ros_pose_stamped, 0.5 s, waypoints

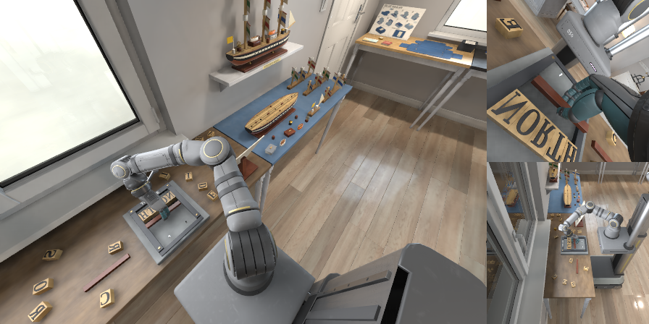R 414 74 50, 0 7 -100, -100 -2 0, 11, tips 13 28 104, 17 51 105, 3 51 105. Base. Head -48 50. Camera -8 101 698, 43 -48 -76, -75 -67 0
pose: {position: {x: 0.4140, y: 0.0743, z: 0.0503}, orientation: {x: -0.713, y: 0.701, z: 0.025, w: 0.026}}
gripper: {position: 0.0111}
thumb: {thumb_x: 0.0127, thumb_y: 0.0275, thumb_z: 0.1039}
index: {index_x: 0.0175, index_y: 0.0511, index_z: 0.1052}
middle: {middle_x: 0.0030, middle_y: 0.0513, middle_z: 0.1051}
base: {forward: 0.0000, left: 0.0000, turn_left: 0.000}
head: {pan: -0.843, tilt: 0.865}

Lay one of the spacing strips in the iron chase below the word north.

pose: {position: {x: 0.4143, y: 0.0699, z: 0.0344}, orientation: {x: -0.713, y: 0.701, z: 0.009, w: 0.007}}
gripper: {position: 0.0000}
thumb: {thumb_x: 0.0138, thumb_y: 0.0423, thumb_z: 0.0989}
index: {index_x: 0.0170, index_y: 0.0419, index_z: 0.1021}
middle: {middle_x: 0.0033, middle_y: 0.0461, middle_z: 0.1031}
head: {pan: -0.842, tilt: 0.864}
